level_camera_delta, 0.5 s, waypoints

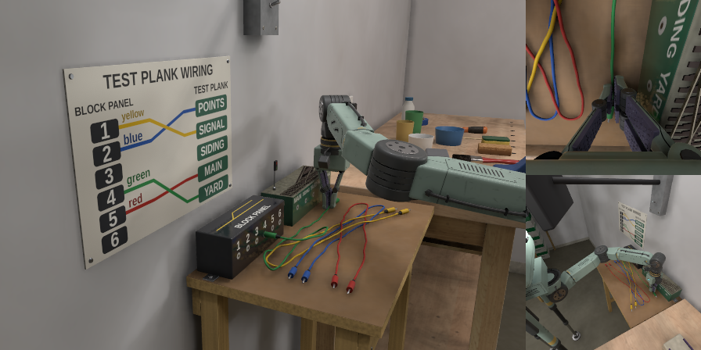R 178 425 1199, 0 100 0, -91 -1 41, 2. Base. Camera 1304, 0 28 96, 100 0 0

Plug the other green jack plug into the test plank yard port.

R515501487499503499522 B500500500
